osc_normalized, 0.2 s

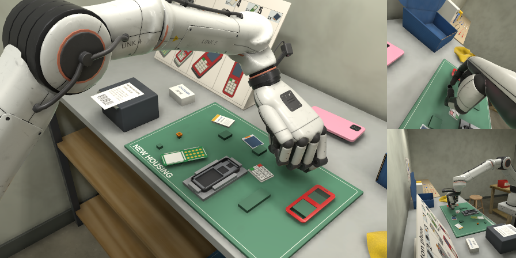R 723 -165 32, 0 -2 -100, -17 -99 2, 2, tips 24 49 155, 26 82 157, 9 62 96, -14 59 85, -31 58 77. Camera 104 -418 602, 61 53 -60, 65 -76 -1

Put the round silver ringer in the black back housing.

[-0.040, 0.042, 0.035, 0.000, 0.000, 0.000, 1.00, 0.000, 0.000, 0.000, 0.000, 0.000, 0.000, 0.000, 0.000, 0.000, 0.000, 0.000, 0.000, 0.000, 0.000, 0.000]
